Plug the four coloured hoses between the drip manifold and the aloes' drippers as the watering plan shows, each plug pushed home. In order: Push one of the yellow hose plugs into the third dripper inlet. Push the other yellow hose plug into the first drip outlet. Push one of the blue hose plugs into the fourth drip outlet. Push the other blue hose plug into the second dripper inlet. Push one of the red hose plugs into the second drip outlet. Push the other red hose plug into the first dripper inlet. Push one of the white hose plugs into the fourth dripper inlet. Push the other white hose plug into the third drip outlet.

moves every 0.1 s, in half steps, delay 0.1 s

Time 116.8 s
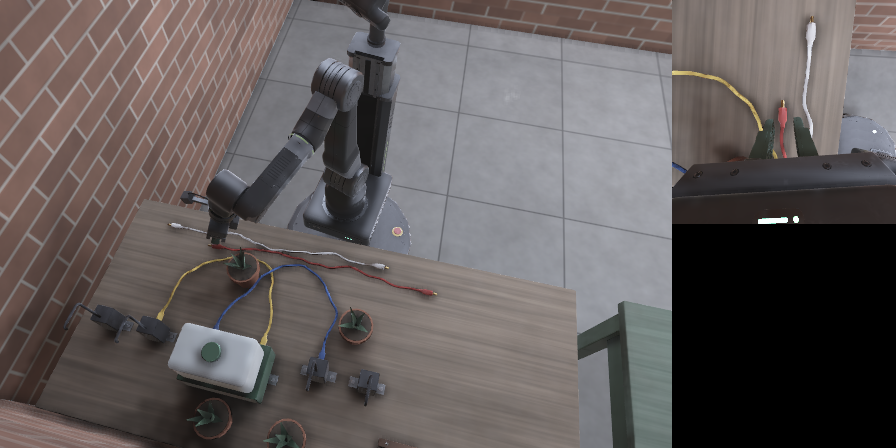C561 R418768384467594502511502599024e500694447

R497504496
hold
R502500501500500500500
R502504501
R499526502500502500500
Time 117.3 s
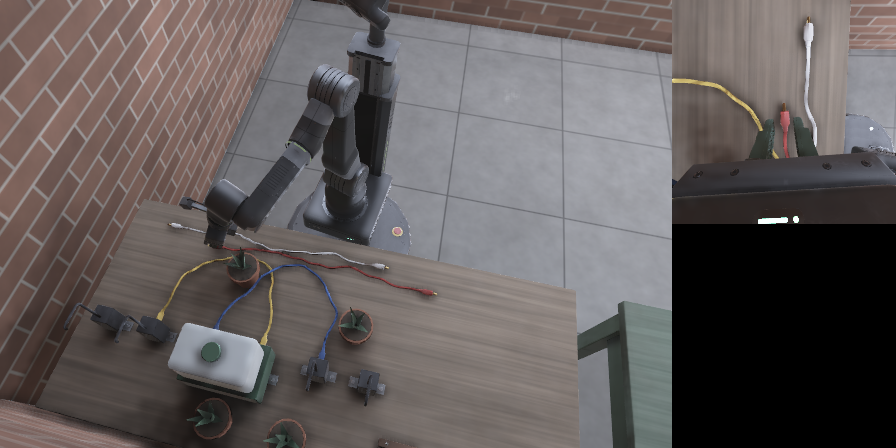C561 R417769383466594504513500599024e499694446

R494548503500504500500
R494554503500504500500
R497542501
R500522500
hold
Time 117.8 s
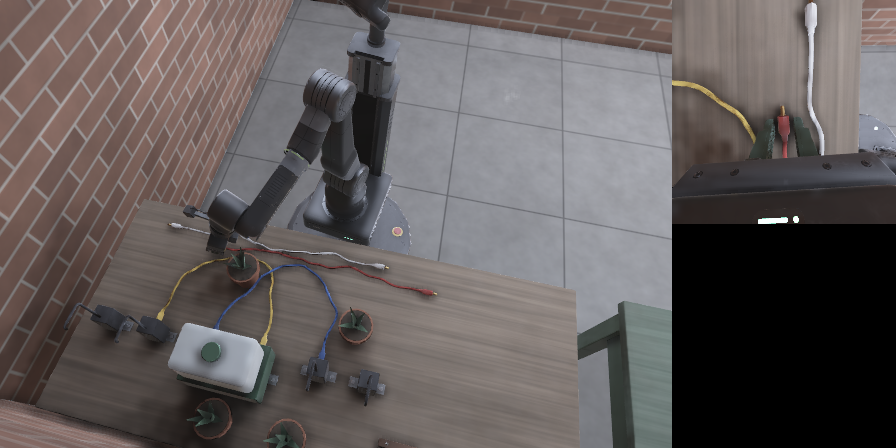C561 R416780383466594505515500599024e496695443

hold
hold
hold
R502500501
hold
hold
hold
R502498501500500500475
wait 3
